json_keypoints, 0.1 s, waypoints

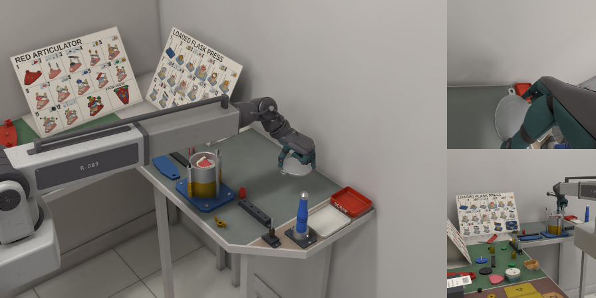R 882 -105 944, 4 -2 -100, 72 -69 5, 57, tips 14 -13 121, 15 86 123, 7 33 70, -8 28 65, -17 31 56. Base. Camera -122 -1188 2029, 45 68 -57, 83 -56 -1
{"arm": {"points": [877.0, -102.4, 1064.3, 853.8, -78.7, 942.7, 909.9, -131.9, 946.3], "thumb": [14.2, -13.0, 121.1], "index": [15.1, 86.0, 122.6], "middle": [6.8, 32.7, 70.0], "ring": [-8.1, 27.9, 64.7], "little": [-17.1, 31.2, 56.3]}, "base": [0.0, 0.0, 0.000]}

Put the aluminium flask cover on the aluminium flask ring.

{"arm": {"points": [800.9, -50.1, 1120.9, 782.0, -31.5, 999.7, 827.0, -75.7, 1002.3], "thumb": [14.8, 10.9, 124.4], "index": [16.1, 63.4, 122.4], "middle": [6.9, 33.0, 69.3], "ring": [-8.1, 28.3, 63.3], "little": [-16.6, 31.0, 57.5]}, "base": [-0.2, 0.0, 0.000]}
